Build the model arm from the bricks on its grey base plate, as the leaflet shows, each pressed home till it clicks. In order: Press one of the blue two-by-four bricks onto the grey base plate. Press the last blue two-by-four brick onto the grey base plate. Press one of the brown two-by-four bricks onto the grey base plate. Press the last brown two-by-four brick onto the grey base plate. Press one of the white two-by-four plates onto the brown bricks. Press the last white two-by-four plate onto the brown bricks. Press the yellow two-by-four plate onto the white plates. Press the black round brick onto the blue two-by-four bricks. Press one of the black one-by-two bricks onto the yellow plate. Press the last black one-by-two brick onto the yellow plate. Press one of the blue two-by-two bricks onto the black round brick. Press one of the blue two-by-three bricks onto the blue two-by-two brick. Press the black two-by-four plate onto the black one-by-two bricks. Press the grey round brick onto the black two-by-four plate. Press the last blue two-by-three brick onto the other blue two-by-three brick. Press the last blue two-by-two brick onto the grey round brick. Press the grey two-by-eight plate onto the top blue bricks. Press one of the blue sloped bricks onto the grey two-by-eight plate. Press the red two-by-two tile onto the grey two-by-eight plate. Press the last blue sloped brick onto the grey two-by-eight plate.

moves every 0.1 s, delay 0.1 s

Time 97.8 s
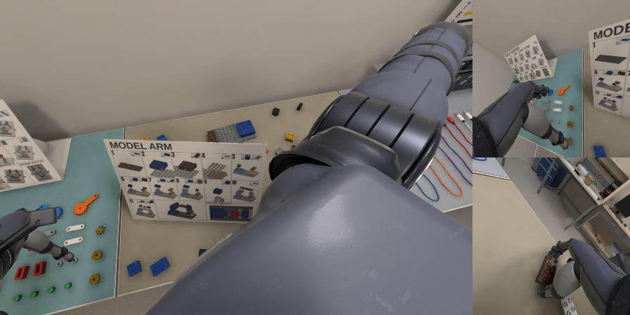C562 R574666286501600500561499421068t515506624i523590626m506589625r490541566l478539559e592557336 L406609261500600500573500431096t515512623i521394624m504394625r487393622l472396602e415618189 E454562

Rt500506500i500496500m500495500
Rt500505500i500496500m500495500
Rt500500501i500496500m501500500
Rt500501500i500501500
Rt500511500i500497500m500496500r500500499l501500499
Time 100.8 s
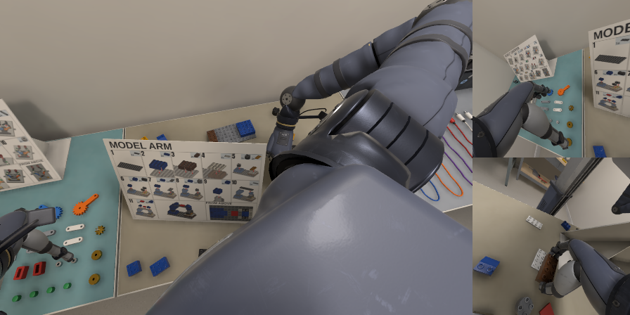C562 R537653328500600499472499404058t515512625i523585625m507585625r490542556l478542551e591547338 L406608261500600500573500431096t515512623i521394624m504394625r487393622l472396602e415618189 E454562

R468494523500518500500
R466492523501519501500
R465491521501519501500
R463489521500518500500
R461488520500518500500
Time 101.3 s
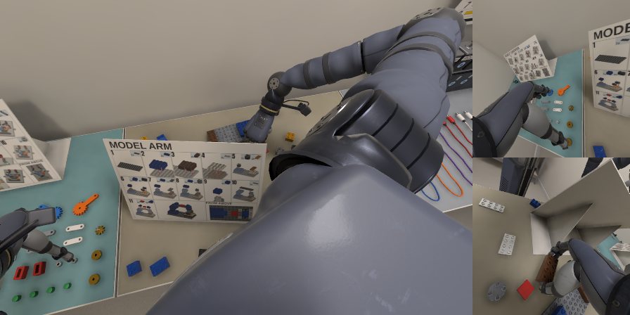C562 R518649341500600499440499420058t515512625i523585625m507585625r490542556l478542551e589553340 L406608261500600500573500431096t515512623i521394624m504394625r487393622l472396602e415618189 E454562

R461488519500518500500
R460487517500518500500
R460486516501518500500
R464487515501519501500
R468489513500519501500
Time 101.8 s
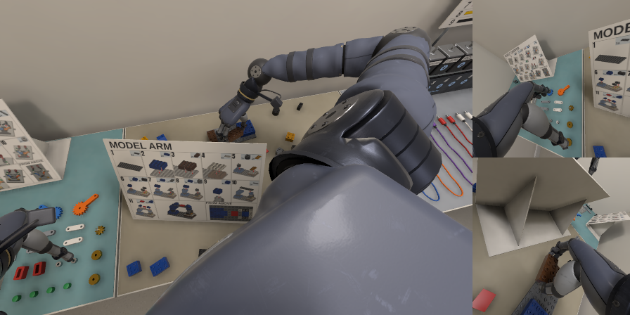C562 R496642351500600499416500445058t515512625i523585625m507585625r490542556l478542551e583562342 L406608261500600500573500431096t515512623i521394624m504394625r487393622l472396602e415618189 E454562

R472491512500518500500
R475492511501518500500
R479494509501519501500
R483495508500519501500
R485495507500518500500
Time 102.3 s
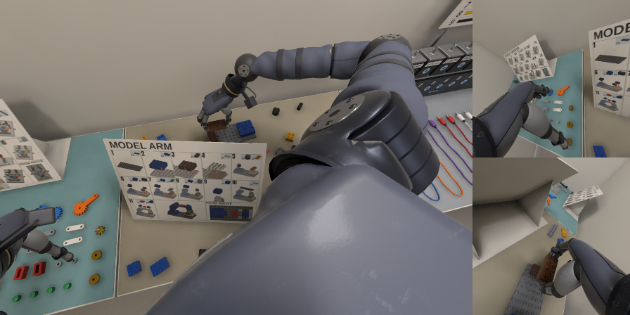C562 R483638357499600500403499478058t515512625i523585625m507585625r490542556l478542551e579567344 L406608261500600500573500431096t515512623i521394624m504394625r487393622l472396602e415618189 E454562

R488496506500518500500
R490498505500518500500
R492499505500519500500
R495500504500519500500
R497501503500518500500
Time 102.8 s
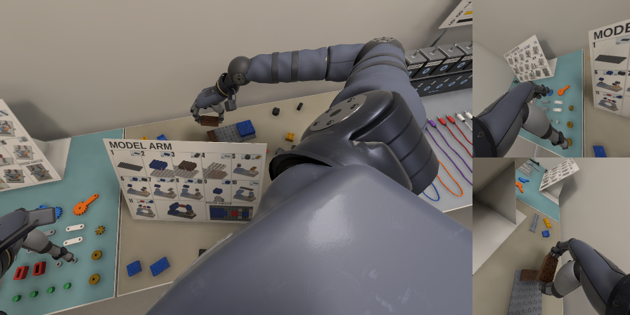C562 R477636360500600500401500513058t515512625i523585625m507585625r490542556l478542551e577569345 L406608261500600500573500431096t515512623i521394624m504394625r487393622l472396602e415618189 E454562

R499501503500518500500
R500502502500519500500e500502499
R502503502500519500500
R503503501500518500500
R505504500500518500500
